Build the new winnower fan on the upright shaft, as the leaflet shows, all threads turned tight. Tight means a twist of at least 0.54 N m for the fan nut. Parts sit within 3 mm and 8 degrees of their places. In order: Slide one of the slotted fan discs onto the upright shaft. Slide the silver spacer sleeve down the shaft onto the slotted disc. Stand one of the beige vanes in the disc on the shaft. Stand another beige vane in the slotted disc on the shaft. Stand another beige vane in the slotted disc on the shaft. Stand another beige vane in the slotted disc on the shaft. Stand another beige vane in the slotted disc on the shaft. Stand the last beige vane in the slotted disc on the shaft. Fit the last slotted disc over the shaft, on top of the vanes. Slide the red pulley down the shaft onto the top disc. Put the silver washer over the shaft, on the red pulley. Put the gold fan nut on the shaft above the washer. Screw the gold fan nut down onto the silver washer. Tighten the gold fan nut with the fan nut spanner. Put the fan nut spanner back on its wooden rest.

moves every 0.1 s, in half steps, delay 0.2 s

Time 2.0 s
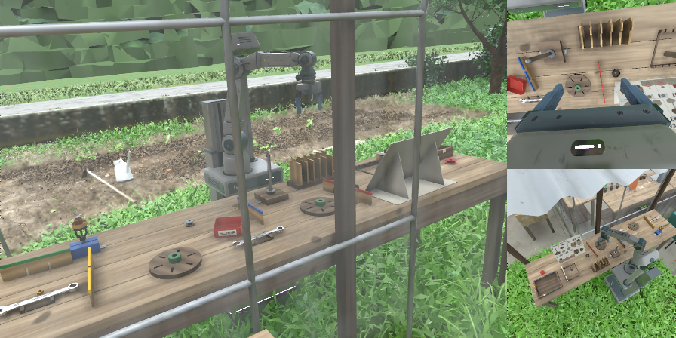C517 R560570684501600500587500549110e481515721

hold
R500494500
R500482500e500482500
R500466500e500464500
R500452500e500452500
R500442500e500454500
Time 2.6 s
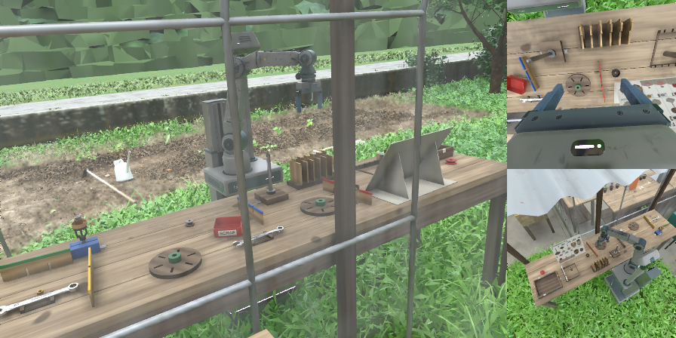C517 R560567684500600500587500549110e481515721

R500444500e500454500
R500452500e500454500
R498458500e500454500
R500456500e500454500
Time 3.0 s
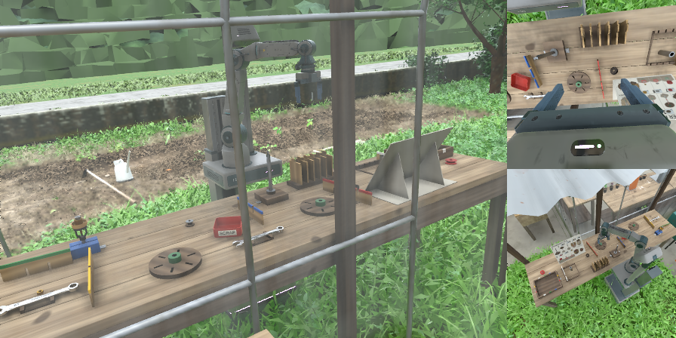C517 R560557684501600500587499549110e481505721

R500462500e500454500
R500476500e500462500
hold
hold
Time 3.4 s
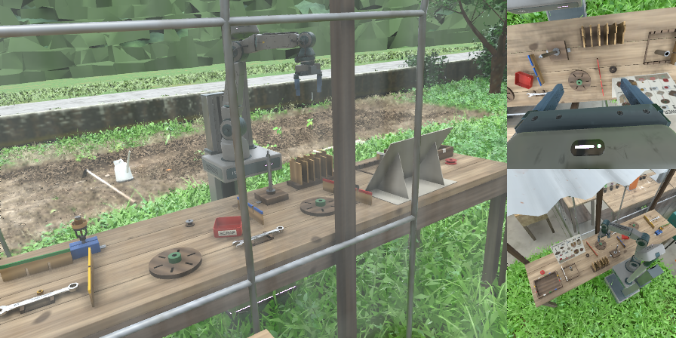C517 R560548684501600500587500549110e481496721

hold
hold
hold
R478512482504512502460
R455528461506526502460
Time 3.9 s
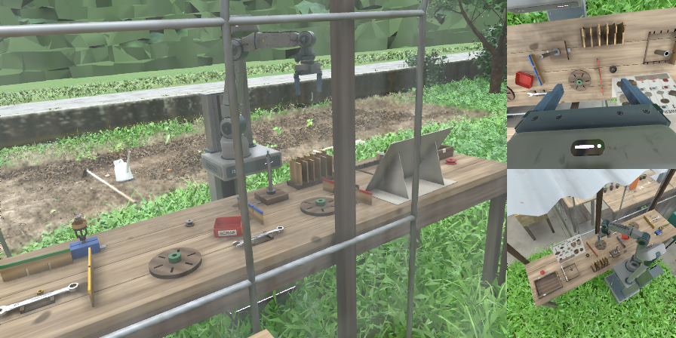C517 R560548684501600500587500549110e481494721

R429546437510542504475
R413554424512550504500
R407560416514554504500
R407560414514554502500
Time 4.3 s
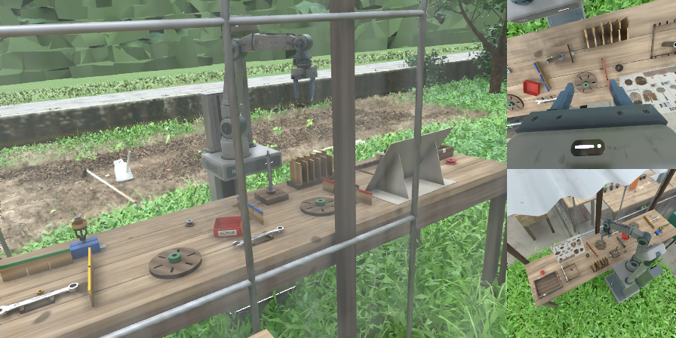C517 R553553677499600504594499534068e479493721

R407560416514556500500
R407562416514556500500
R407562416514556498500
R411562416514554496500
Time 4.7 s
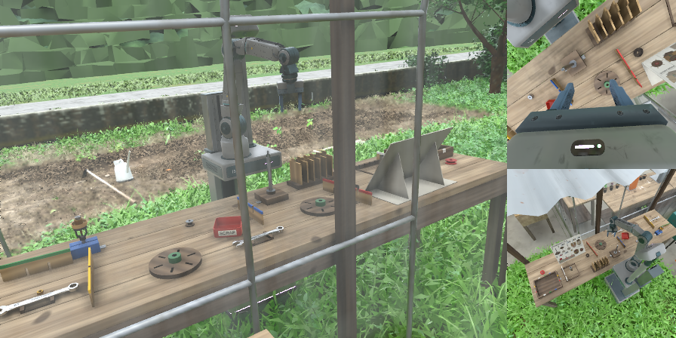C517 R535565660501599514600499497068e477493717

R411560416514554496500
R411560414512554494500
R411560414512556494500
R412560412510556492500
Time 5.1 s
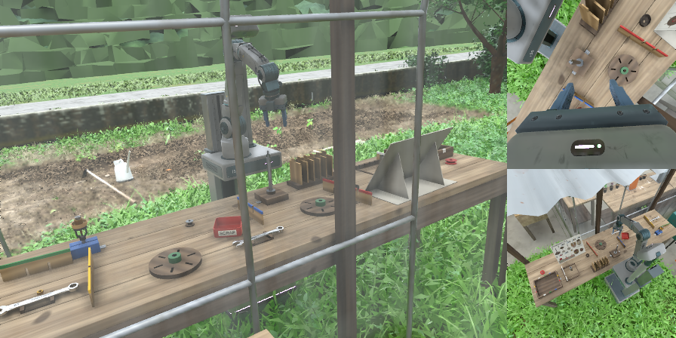C517 R517578644510597522592500460068e479495708

R414560412510556490500
R414560412508554490500
R414562412508554490500
R414560410506554488500
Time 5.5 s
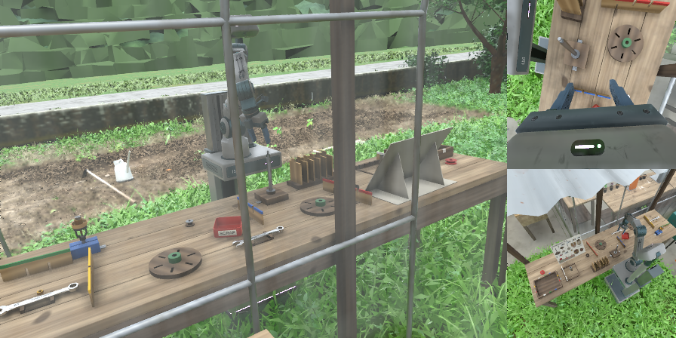C517 R500590626525594524570500428068e481500692

R412560408506556486500
R412560408504556486500
R412562408502556486500e463562417
R414560408500556486500
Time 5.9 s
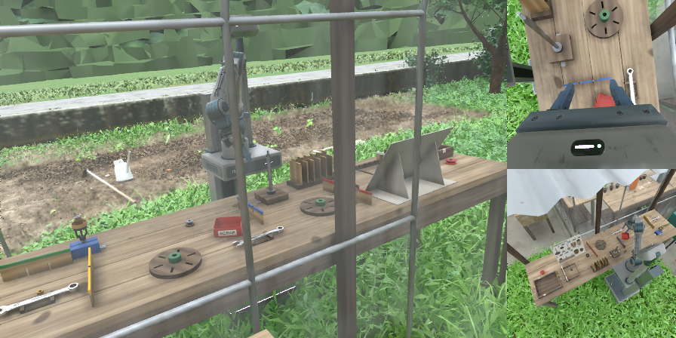C517 R483602608540590517538500408068e477510674

R414560406500556486500
R412560404498556486500
R412560404496554486500
R412560404494554488500
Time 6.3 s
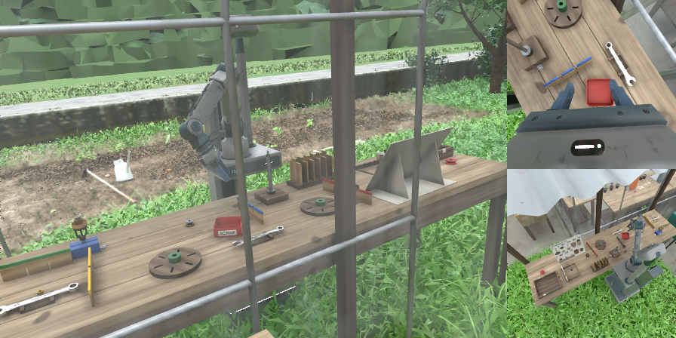C517 R465614589552585501501501400068e468523658

R412560404494556488500
R410560402492556488500
R408558402490556488500
R408558402490556488500
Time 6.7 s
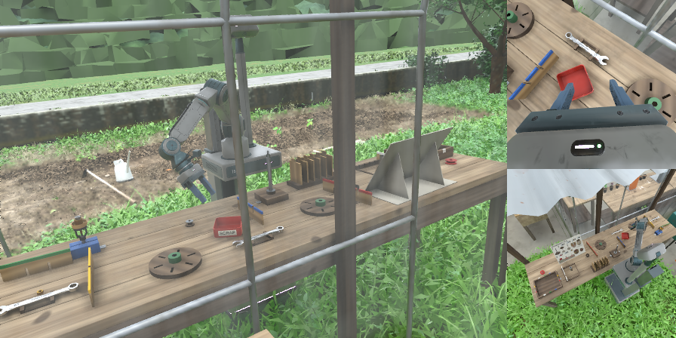C517 R449624573556581482468500405068e456537648

R408558402488556488500
R410558404488554490500e454592479
R421548417488548494500
R439536435490538496500
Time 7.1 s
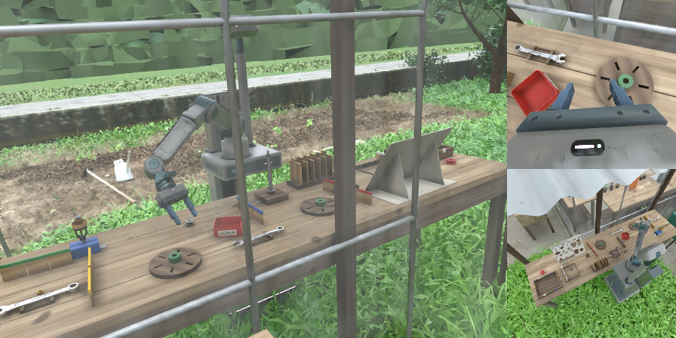C517 R428638551550573454432501427068e443554642

R469518461494522498500
R490506484
hold
hold
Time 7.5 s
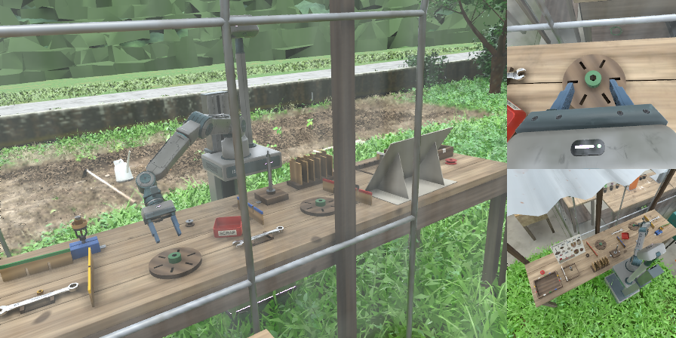C517 R415646539539569439416500446068e437568639

hold
hold
hold
hold
hold
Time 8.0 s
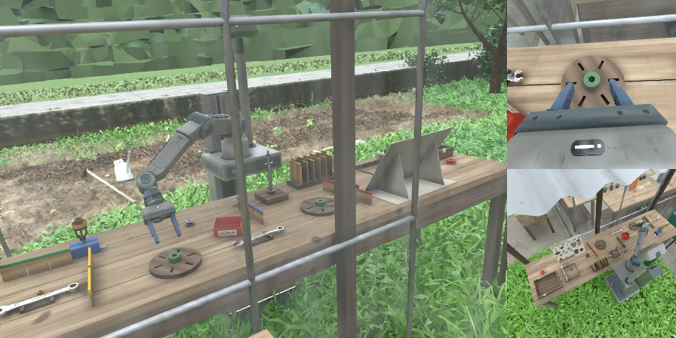C517 R415646538538568438415500448068e437568639

R510518484498500500500
R521538470
R525560462
R521560466
R514550476498500498500
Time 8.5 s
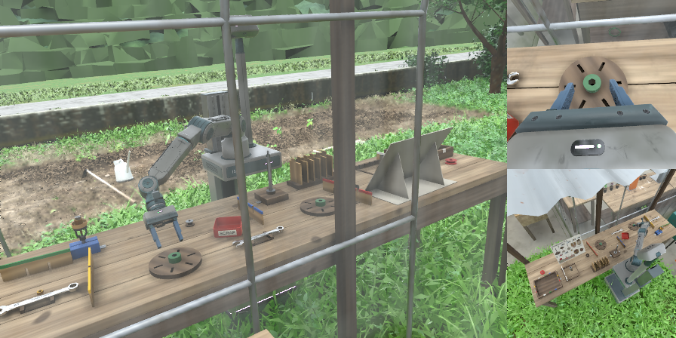C517 R417651534538568438415500448068e437573638

R510534484
R504518492
hold
hold
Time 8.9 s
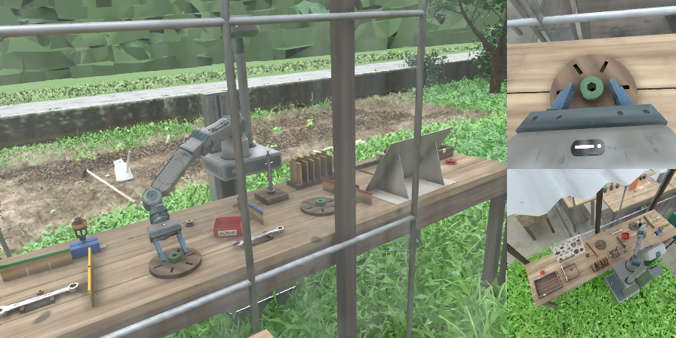C517 R420660529539567437415500447068e436586638

hold
R502498500
R502498500500500500460
R502498500500500500460
R500500500500500500460
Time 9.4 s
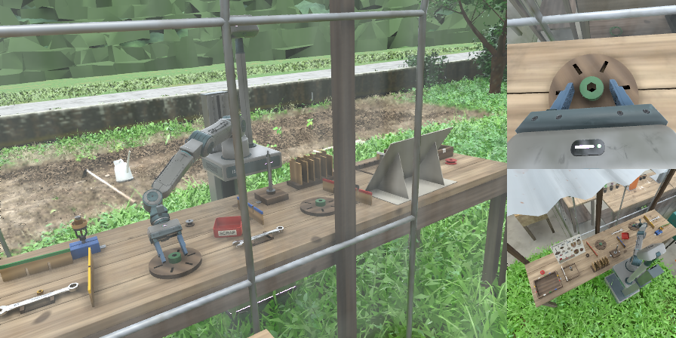C517 R420660529539567437415500448068e436587638

R500500500500500500490
R500500500500500500490
R500500500500500500490
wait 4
R502476508
R504450520
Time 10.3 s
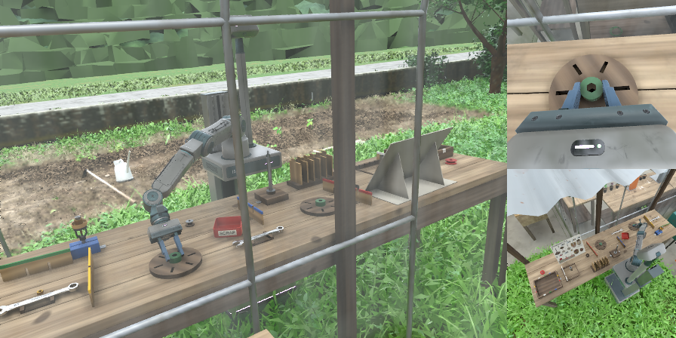C517 R420660529539567437415500447040e436587638

R511428544
R517428572e536360515
R524428592
R526424600
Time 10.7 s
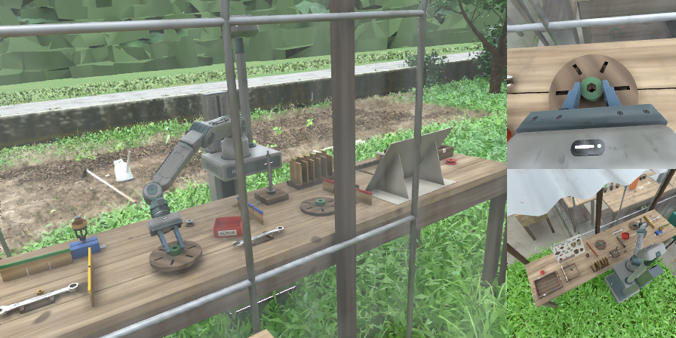C517 R421654531539567437415500448040e438574638

R526422604
R526422602
R528424603
R526424602
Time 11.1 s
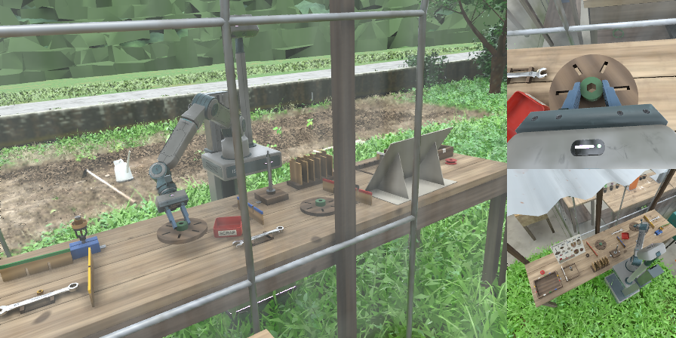C517 R426638552539567437415500448040e445546645

R522432590
R519444572
R511466544
hold
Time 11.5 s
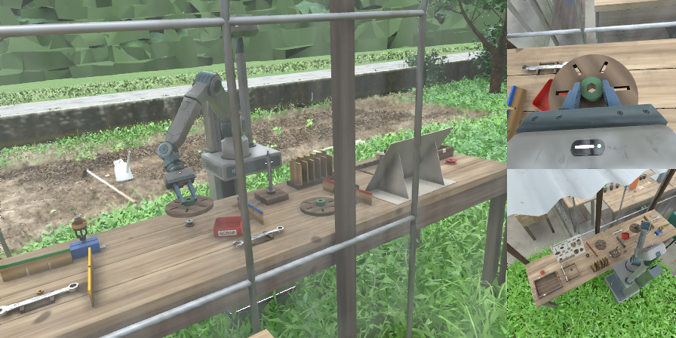C517 R431624572539567437415500448040e450525658

hold
hold
hold
hold
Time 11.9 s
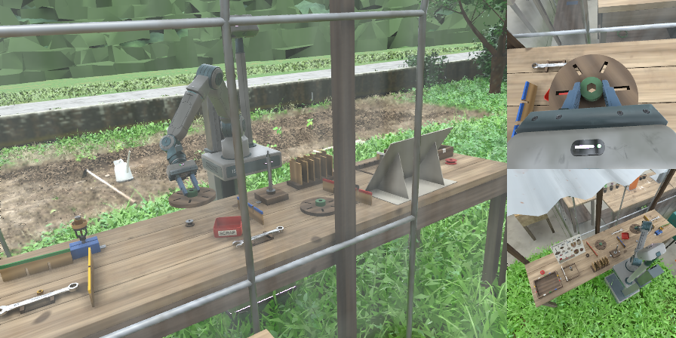C517 R433620577539567437415500447040e451520662

hold
hold
R498498502
hold
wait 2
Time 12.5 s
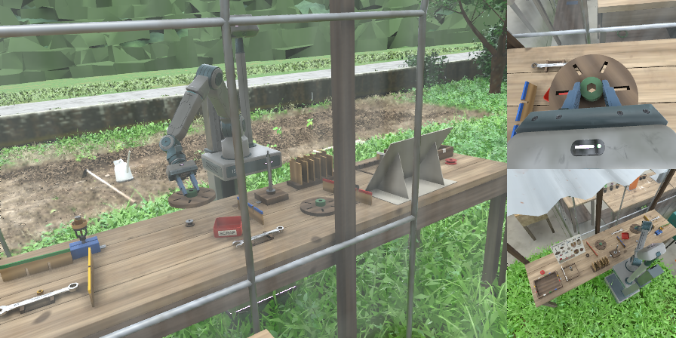C517 R432620577539567437415500447040e451520662

B500500501
B500500505
B499500513
B498500523
R502496500 B497500532
B496500539
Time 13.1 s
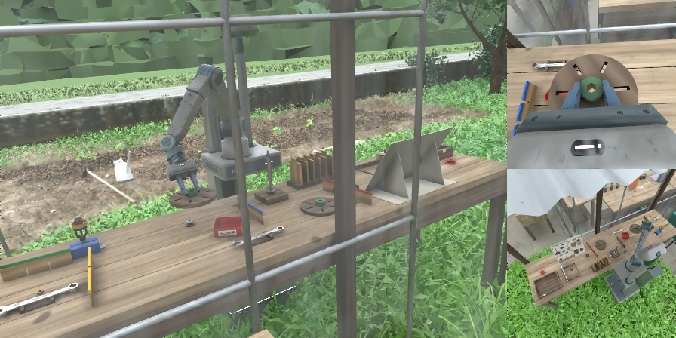C517 R434620577540567438415500447040e451520662

R502498500 B495500547
R502498502 B494500554
B494500561
B494500567
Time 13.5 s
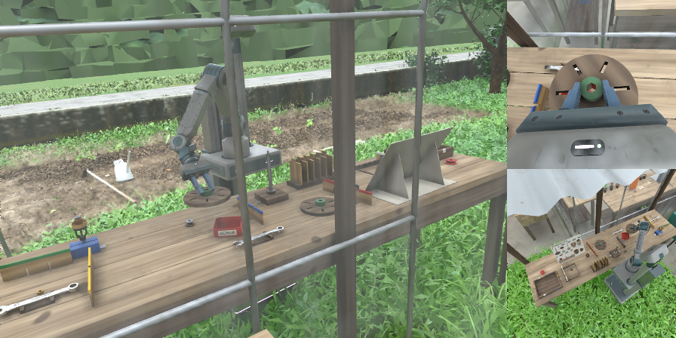C517 R450620577546567442421500438040e459520663

R502498500 B493500573
B493499578
B492499583
B492499586
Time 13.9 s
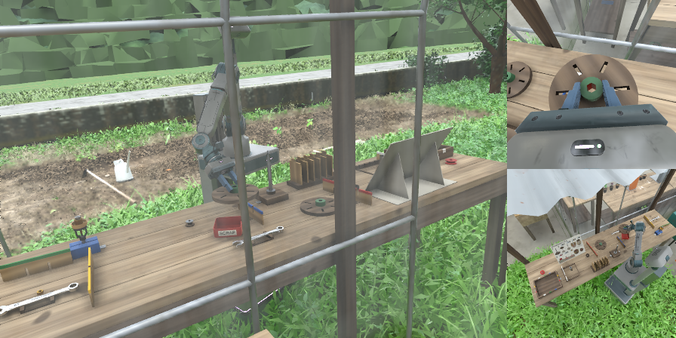C517 R474620579554567449432500427040e471520667

B491499589
B491499591
R500498502500498500500 B491499592
B491499592
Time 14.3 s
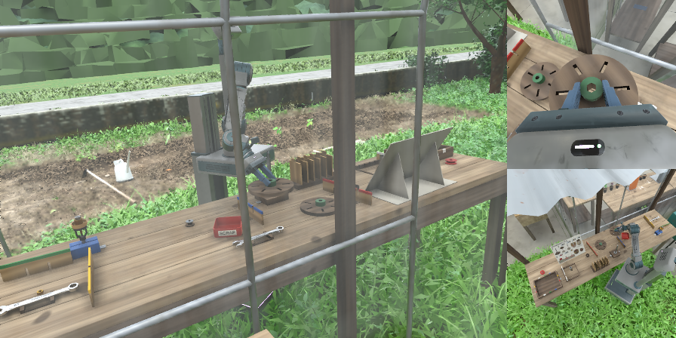C517 R513620591565567465453500412040e487520674

B491499591
B491499591
B492499588
B492499585
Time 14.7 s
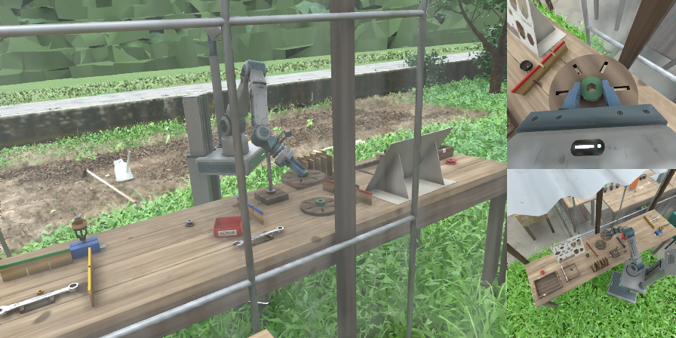C517 R547620613572568483477500403040e500520686

B493499580
B493499576
B493499571
R498498498 B493499565
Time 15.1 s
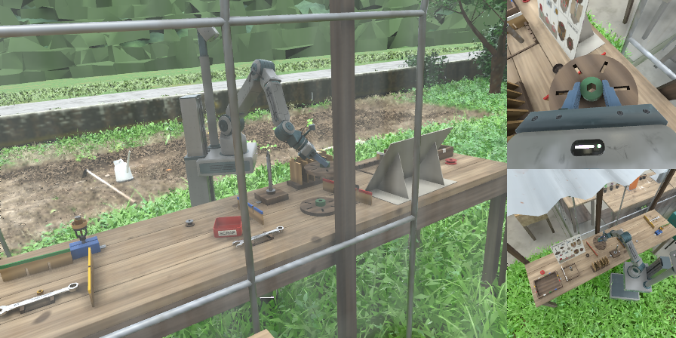C517 R573620640574568501501500400040e510520700

B494499558
B495499550
B496499543
B497499536
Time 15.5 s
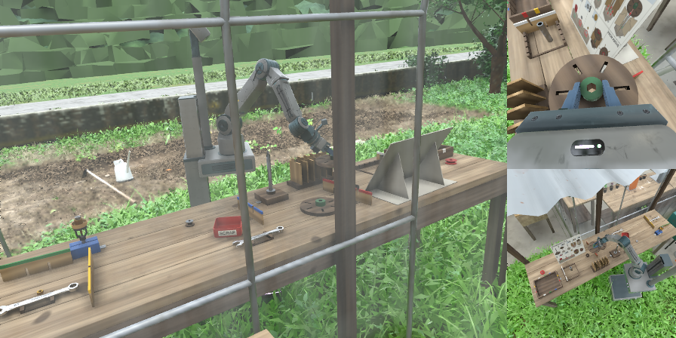C517 R587620662573567513517500402040e516520712

R498498498 B498499528
R498498498500502500500 B499500519
B499500510
R498496498
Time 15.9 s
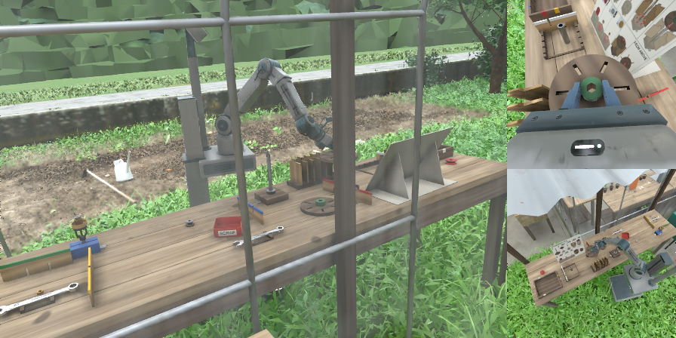C517 R595620680571567522529500404040e518520720

hold
hold
hold
hold
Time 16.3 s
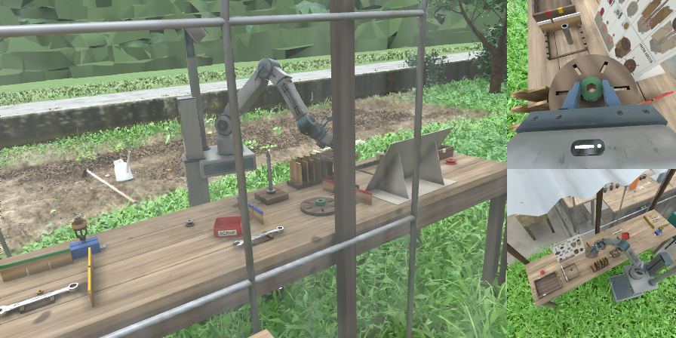C517 R595620682570568522530500405040e518520721

R478488486500492500500
R455474467500482500500
R427460445500470500500
R411452434500462498500
R403448428500458500500
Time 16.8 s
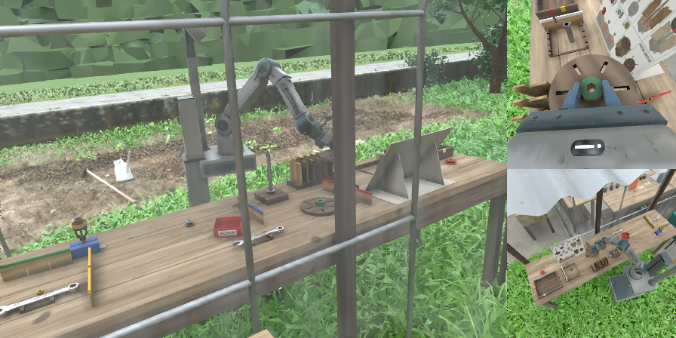C517 R592618680569568526535500406040e516520719

R399446428502458500500
R399448428502458500500
R399450426502458500500
R399448426500458500500
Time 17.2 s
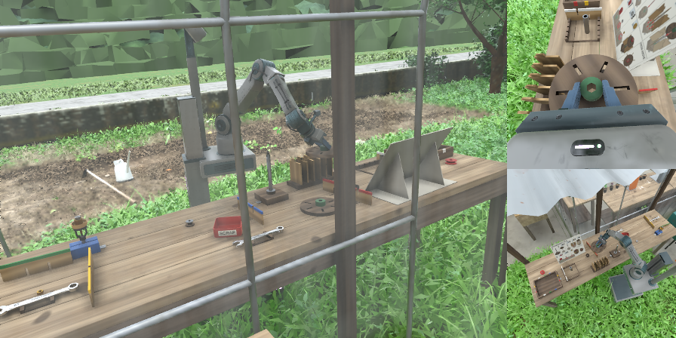C517 R576610668561568541556500417040e510521708

R401448430500460500500
R415456441500466498500
R435468453502474498500
R464482475502484500500
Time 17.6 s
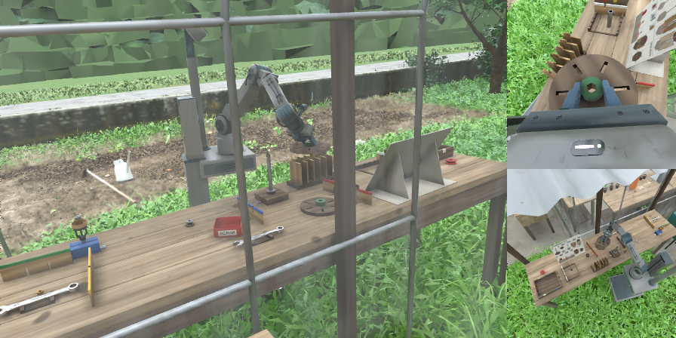C517 R556600653546568557577500437040e504526696

R488492492500494500500
hold
hold
hold
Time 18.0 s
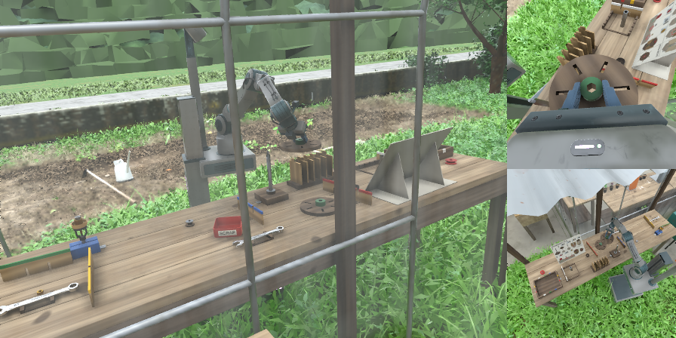C517 R545594645537568564586500450040e502530689

hold
hold
R500498502
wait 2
R470498517
R439498533
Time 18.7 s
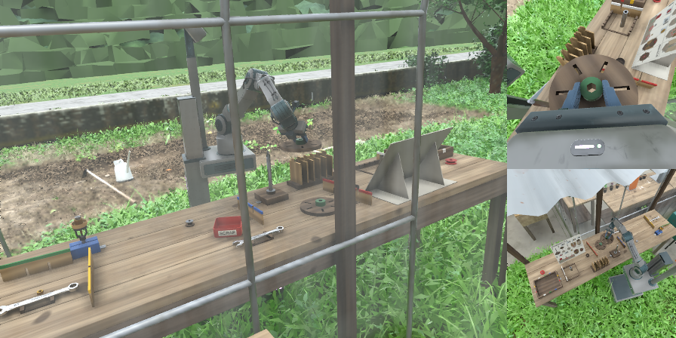C517 R545594645537568563586500450040e502530690

R409498550e475444540
R397498558
R393500562502502500500
R393500560
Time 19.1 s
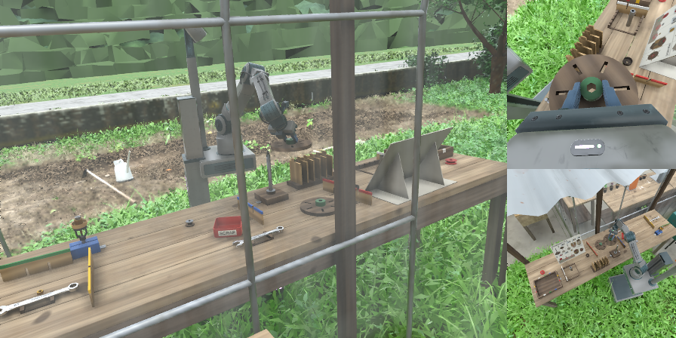C517 R535594651537568563586500449040e498523694

R405508552
R425518541
R458530523
R482534510
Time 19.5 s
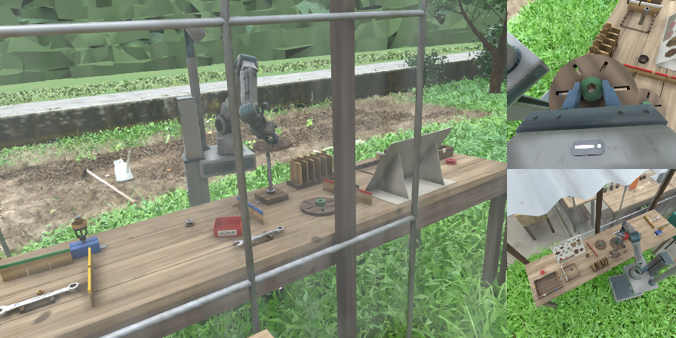C517 R515595663538567563586500448040e491513702

R496534500
R500530500
R500528500
R500530500
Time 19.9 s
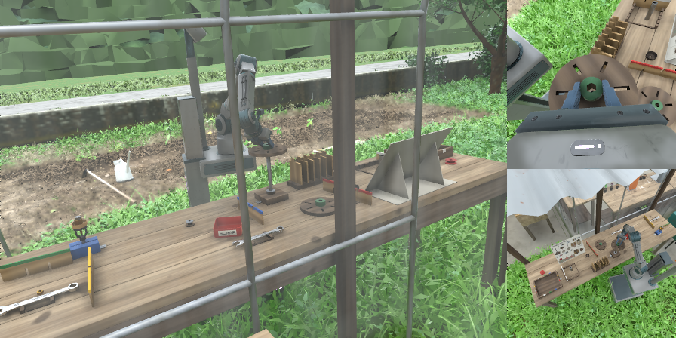C517 R509603665538567563586500449040e490513701

R500538500
R500550502
R500566502
R500580502
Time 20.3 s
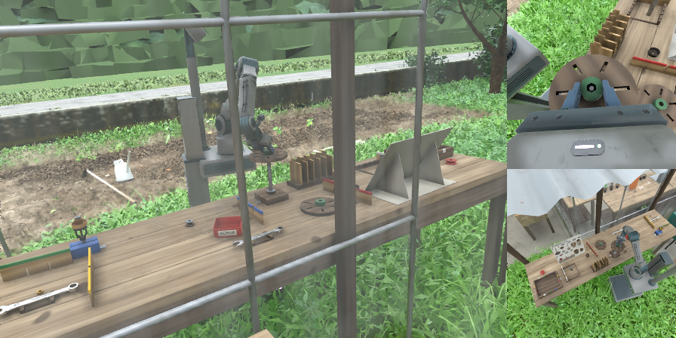C517 R509610665538568563586500448040e491516698

R498588502
R498590502
R498588502
R498588502
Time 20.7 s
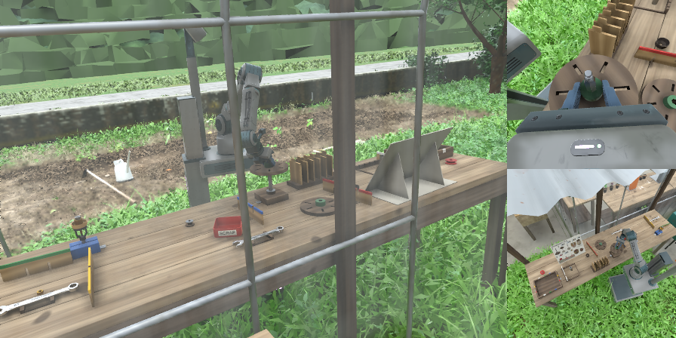C517 R509624665538567563586500448040e495524691

R498580502
R498570502
R498552502
R498534502
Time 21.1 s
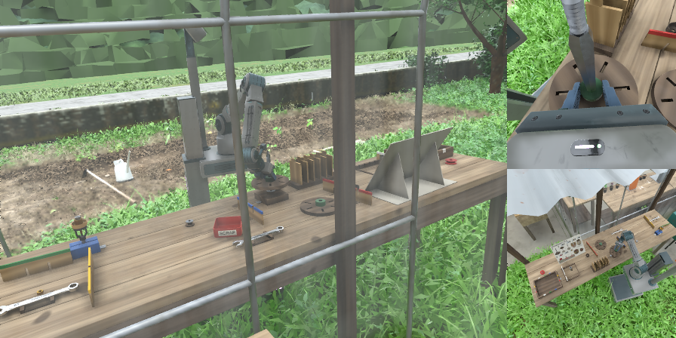C517 R509643665539567563586500448040e497534683

hold
R498504502
hold
hold
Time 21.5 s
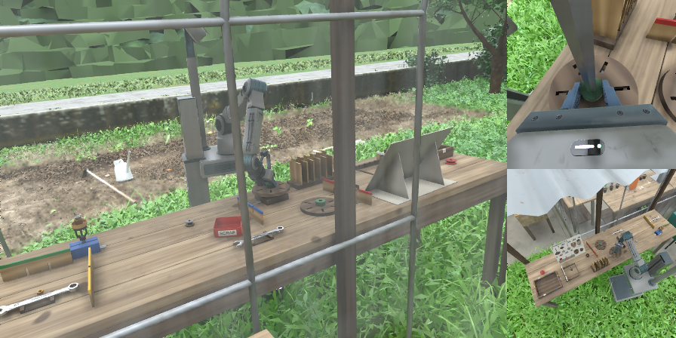C517 R509649665538567563586500448040e498540680

R498498504500500500517
hold
hold
hold
R494488488
